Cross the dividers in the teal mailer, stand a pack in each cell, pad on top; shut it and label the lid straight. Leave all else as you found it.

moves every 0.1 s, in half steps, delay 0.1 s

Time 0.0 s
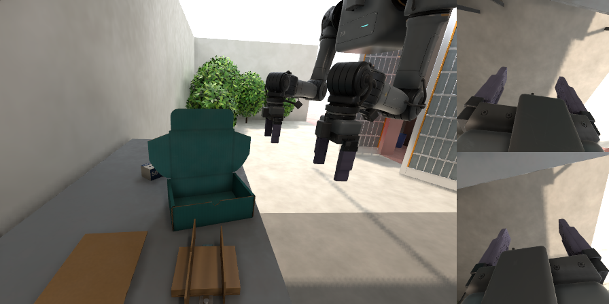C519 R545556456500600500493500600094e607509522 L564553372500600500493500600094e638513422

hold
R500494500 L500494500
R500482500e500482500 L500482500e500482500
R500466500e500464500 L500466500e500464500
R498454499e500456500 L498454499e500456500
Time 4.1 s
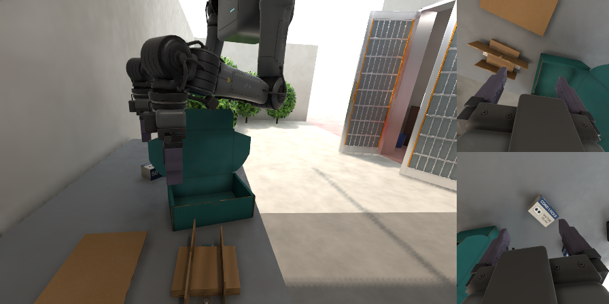C519 R431551428500600500468500595094e475505508 L471548352500600500468500595094e530509419

hold
hold
E499505
E494520
E490534
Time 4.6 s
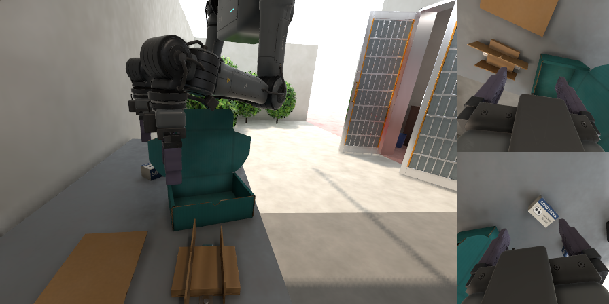C519 R431551428500600500468500595094e474505508 L471548352500600500468500595094e530509419

E490536
hold
hold
hold
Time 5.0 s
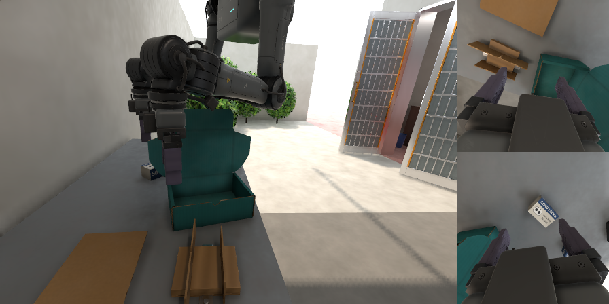C519 R431551428500600500468500595094e474505508 L471548352500600500468500595094e530509419

hold
hold
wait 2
R490496532498500506500 L500500500500520500487
R480492564495498514500 L500500500500540500471
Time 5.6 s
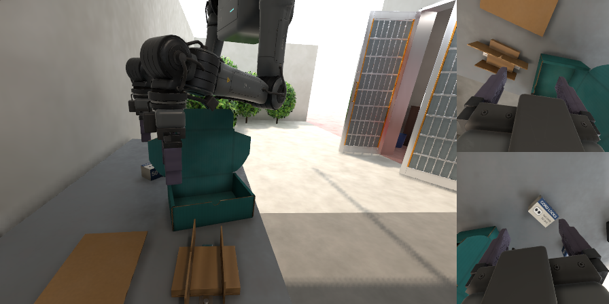C519 R431551429499600500468500595094e474505508 L471548352500600500470500595094e530509419

R472494590493498517500 L499502504500550500500
R469492595492498519500 L501502503500554500460
R468490597493498522500 L501500498500558500463
R467488598493498522500 L500498500500558500465
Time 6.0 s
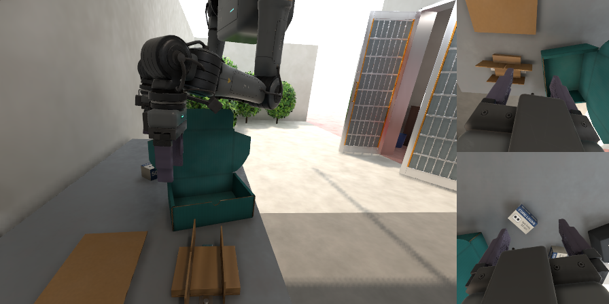C519 R424549451484598494466501594094e477508532 L471548352500600500514500599057e527509421

R467488601493498522500 L500500500500552500500
R468488599493498522500 L500500500500544500500
R468490600493498522500 L500500500500526500500
R468488600493498522500 L500500500
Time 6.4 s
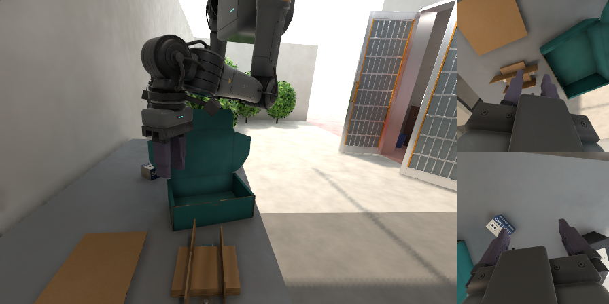C519 R416546473468594487465501594094e484506555 L471548352500600500545500590037e524509423

R468488600493498522500
R468488597494498520500
R472490587495500518500e563472546
R478490572494500515500e550474537
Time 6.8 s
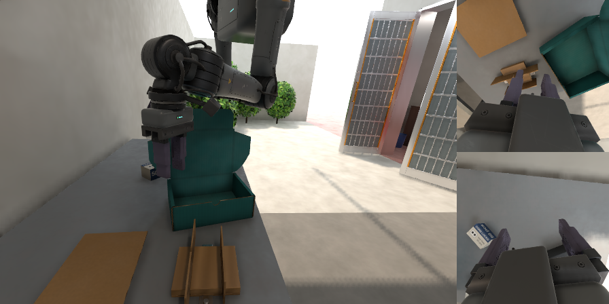C519 R411544492456588482463500593094e495501566 L471548352500600500545500589037e524509423

R485494543496500509500e527484524
R494498515e509496508
Re501500503
hold
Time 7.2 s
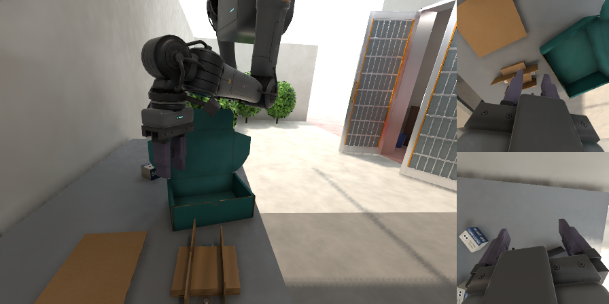C519 R408543499451585480463500593094e503498570 L471548352500600500545500590037e524509423

hold
R500490500e499490502 L500490500e501490498
R500474500e499474502 L500474500e501474498
R498460499e500462500 L500460500e500462500
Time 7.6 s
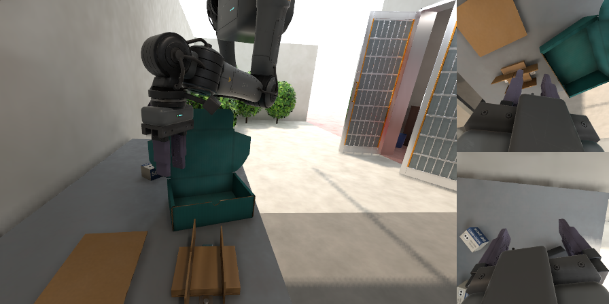C519 R408541499451585480463500593094e502497571 L471546352500600500545500590037e525508423

R500450500e503460495 L500450500e497458501
R500448500e507460493 L500448500e497458501
R500456500e504460498 L500454500e498458499
R500460500e499458502 L500460500e500460500
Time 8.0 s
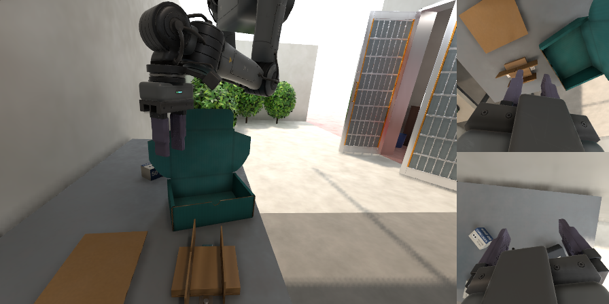C519 R408529499451585480463500593094e503487569 L471535352500600500545500590037e524497423

R500468500e495456507 L500470500e503460499
R500484500e494466508 L500484500e503470499
R500498500e498486506
hold
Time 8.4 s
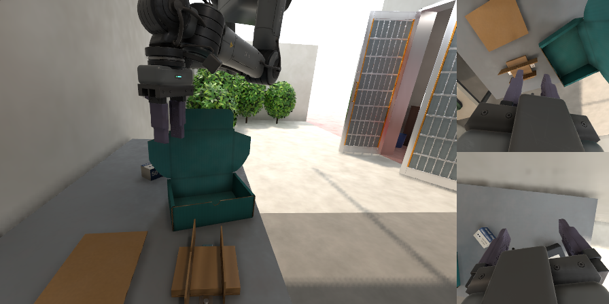C519 R408525500451585481463500593094e502480571 L471530352500600500544500590037e525491423

L500500500
hold
L499500502500502500500
L495518514500516500500
